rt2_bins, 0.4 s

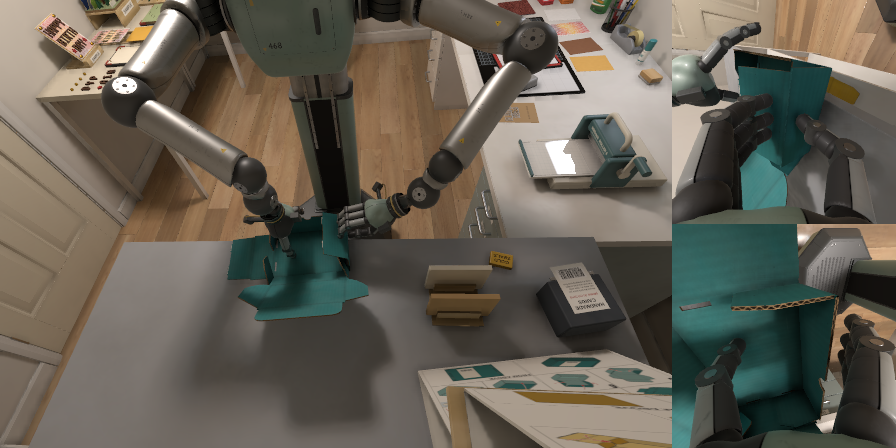R 467 -47 855, -19 8 -98, -98 -4 19, 113, tips 0 -57 149, 23 74 146, 0 74 146, -23 74 146. L 478 116 891, 7 -82 -57, -6 57 -82, 26, tips 0 24 145, 23 -22 147, 0 -20 145, -23 -21 146. Base. Camera 982 195 1666, -56 -12 -82, -5 99 -11

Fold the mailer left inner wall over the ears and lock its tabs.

0 129 128 128 128 128 128 1 128 126 126 128 128 128 128 128 128 128 128 128 129 128 127 128 128 128 202 128 128 128 128 128 128 128 126 129 128 128 128 128 128 128
